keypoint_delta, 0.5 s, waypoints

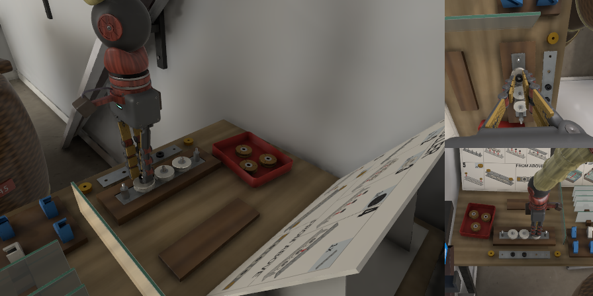R -144 357 437, 0 100 0, -71 0 71, 17. Camera 418, 3 56 83, 100 -5 0

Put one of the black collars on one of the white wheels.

R500507500508500493493500508
